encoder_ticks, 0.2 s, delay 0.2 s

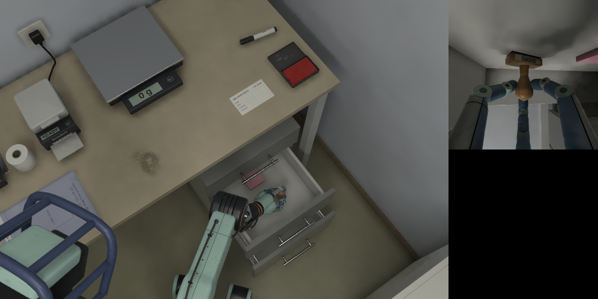R joints 7 80 82 30 -54 -61, 580 -197 375, 68 -52 -52, 73 54 42, 24, tips 0 -19 146, 19 11 146, -17 10 146. Torso joints 63. Camera -7 -185 2211, 37 13 -92, 20 -98 -6
2133,2954,2986,2394,1433,1351,24,0,-19,146,19,11,146,-17,10,146,63

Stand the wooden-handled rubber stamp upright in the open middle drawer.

2132,2955,2985,2394,1434,1351,26,0,-21,146,20,12,146,-19,11,146,63
